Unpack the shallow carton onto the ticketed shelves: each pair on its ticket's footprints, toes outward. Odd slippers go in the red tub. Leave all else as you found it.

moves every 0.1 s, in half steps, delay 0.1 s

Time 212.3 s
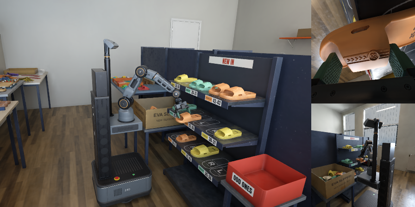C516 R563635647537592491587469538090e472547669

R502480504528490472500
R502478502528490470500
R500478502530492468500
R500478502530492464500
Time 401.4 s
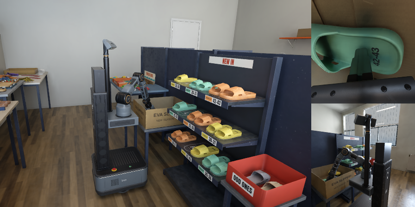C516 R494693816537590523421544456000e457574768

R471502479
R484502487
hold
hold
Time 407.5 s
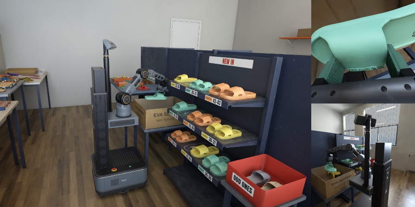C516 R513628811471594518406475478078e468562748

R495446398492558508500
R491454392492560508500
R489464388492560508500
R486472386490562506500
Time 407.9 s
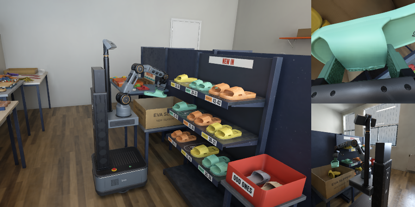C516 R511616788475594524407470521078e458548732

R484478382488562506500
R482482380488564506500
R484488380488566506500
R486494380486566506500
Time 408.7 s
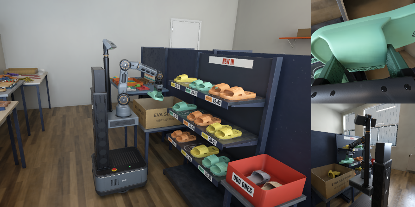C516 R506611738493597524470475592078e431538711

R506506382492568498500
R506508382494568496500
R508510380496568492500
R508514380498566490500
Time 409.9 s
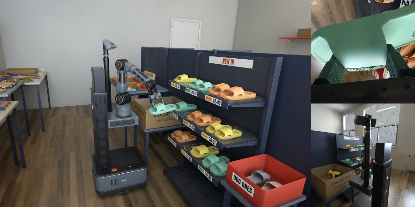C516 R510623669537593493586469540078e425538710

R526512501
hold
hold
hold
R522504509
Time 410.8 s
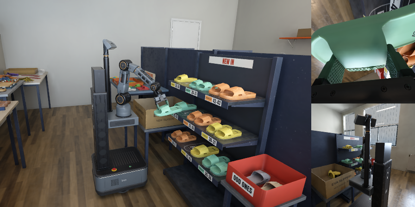C516 R522627672539592490588467535078e435539706

R581510538
R571510534
R561510530
R547510523
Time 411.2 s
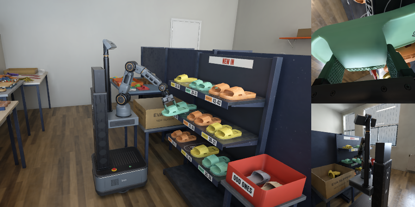C516 R539629680539592490588467535078e448542704

R532512515
R520510507
R514506506502500500516
R506504504
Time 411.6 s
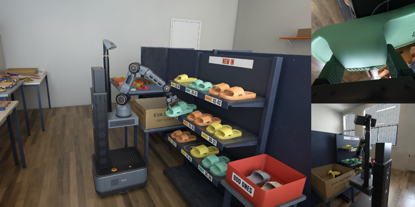C516 R547632684539592490588466535078e455544704

hold
R500498500500500498500
hold
hold
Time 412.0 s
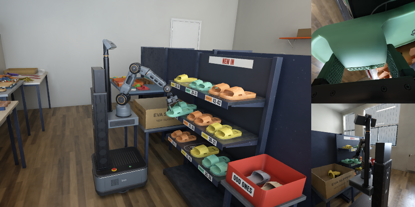C516 R548632684539592491588466534085e456544704

hold
R500496500508496494500
R500490502516492486500
R498486502521490479500
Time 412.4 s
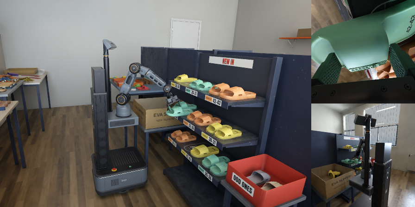C516 R548632684541591493587464535094e456544703

R498484502523490475500
R498482500525490473500
R498482498525490471500
R498482498525490469500
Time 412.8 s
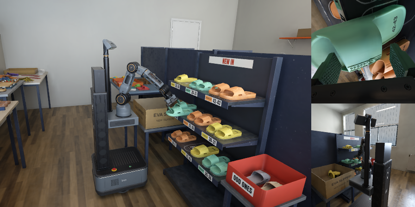C516 R547629685556582511576444532094e451543701

R498482498525490467500
R502484500521492467500
R508488502517494471500
R526492509510498484500
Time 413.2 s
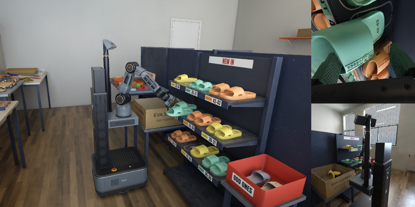C516 R547625684572564528559423525094e450543699

R547496517
R557498524
R557500526
R555498524
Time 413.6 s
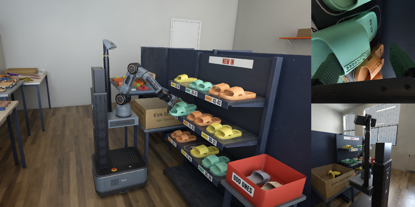C516 R555624687576557531553418522094e455545698

R555498522
R555498522
R553500522
R543500519
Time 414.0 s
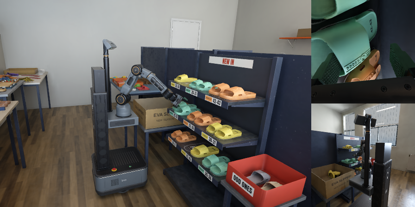C516 R567624692576558531553418522094e463548698

R532498513
R518498507
hold
hold
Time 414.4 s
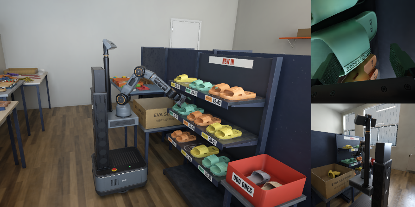C516 R575624695576558531553418522094e468551699

hold
hold
R474494491
R447486480500498500500
R425476472
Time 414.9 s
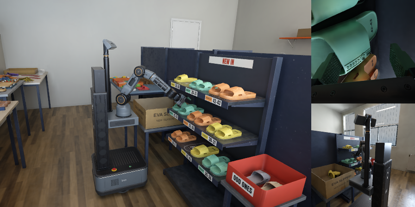C516 R573624695576558531553418522094e466550698

R411478475500498504500
R392488505500498514500
R383502544501498526464
R390514579499500532500
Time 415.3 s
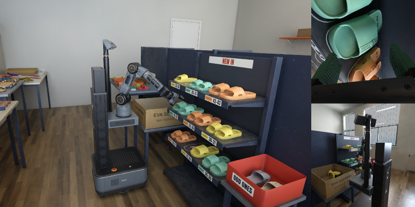C516 R554620691573560532556420522094e451543700

R405522599499502532500
R424522614501504526500
R442518622503508520500
R464514627504512512500
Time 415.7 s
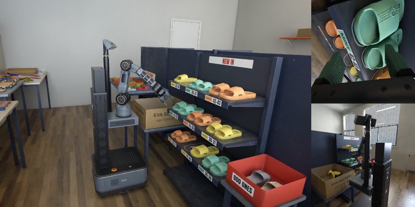C516 R533623711559574531572434521072e435539708

R484510623504512502500
R497508590504510498500
R502506554502506496500
R505504534502504494500
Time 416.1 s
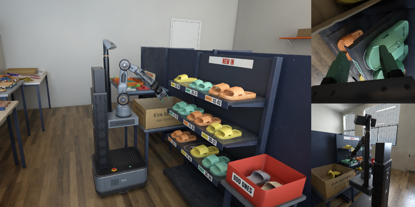C516 R528626735559576528576436514058e431538710

R507504532502504494500
R507504534500504494500
R507502534500504494500
R509502534502504492500
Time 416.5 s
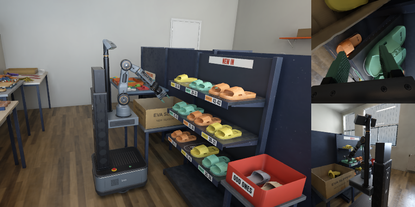C516 R530627742563573526573433511058e434539712

R507502526502504494500
R502500514500502498500
hold
R500500500
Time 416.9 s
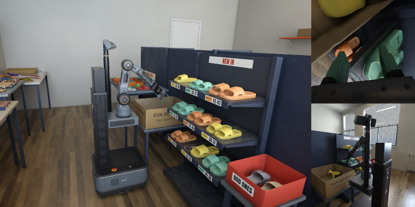C516 R531627747566571524571430509058e436539713

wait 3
R502504502498502498500
R507518520494510492500
R511534544491516482500
R514544570493516466500
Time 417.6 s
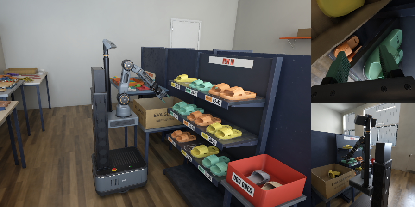C516 R531629748569570520570429508058e438539714

R511546590499514454500
R499558598504506448500
R489574590508496450500
R484594573511490458500
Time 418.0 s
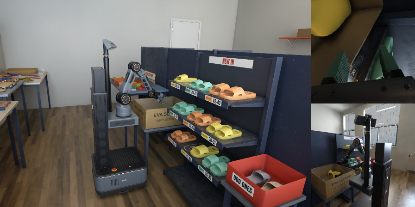C516 R533640766588546511546411504058e453546731

R482610551511488470500
R483620527507490482500
R488620508506492490500
R494602498504496494500
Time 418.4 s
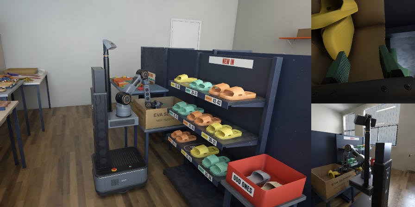C516 R530662777595523520524403500058e469568754

R498578494502498498500
R498544494
hold
hold
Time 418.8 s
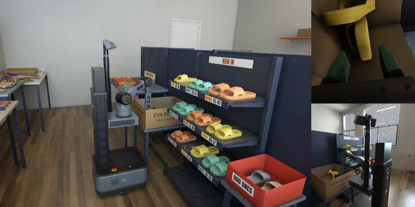C516 R529679777595520523521402499058e477585761

hold
R520498509500502502500
R538498515500504504500
R542500515500504504500
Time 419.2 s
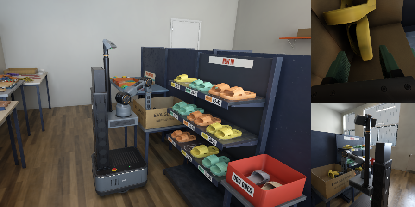C516 R530679777595521522521402499058e477585760

R536502509
R530504507
R524506505
R514504502
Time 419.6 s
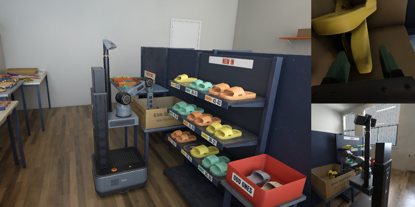C516 R539679780595522521523403498058e479585759

hold
R500500500
R500500500500500500460
R500500500500500500460
R500500500500500500460
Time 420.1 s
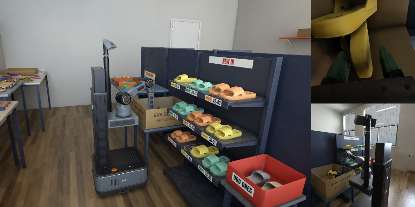C516 R541680780595522521523403498058e480586758

hold
R500500500500500500460
R500500500500500500460
hold
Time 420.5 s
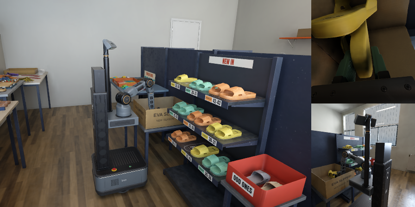C516 R541680780595522521523403498027e480586758

hold
R500496500
R498478500
R496454502
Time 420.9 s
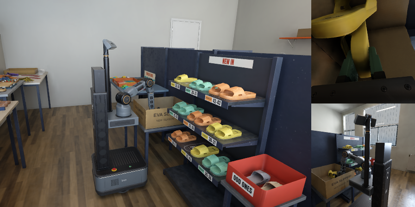C516 R541679780595523521523403499023e480586758

R496436504
R498434506
R498456504
hold
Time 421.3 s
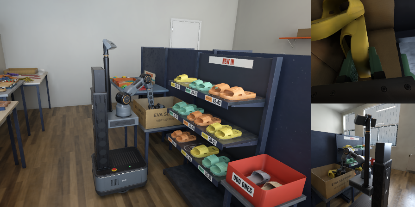C516 R540667781595523521524403498023e475575755

R500498500
hold
R500494500
R500476502
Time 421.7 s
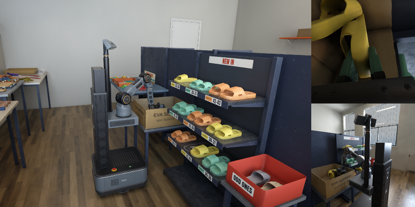C516 R540666781595523521524403499023e475574755

R498454502
R496440504
R496434504500500498500
R496428504
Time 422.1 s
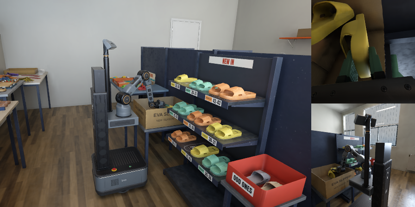C516 R539656782595523521524403499023e471567751

R496424506
R496422506500500498500
R496420504498500496500
R496414498494496492500
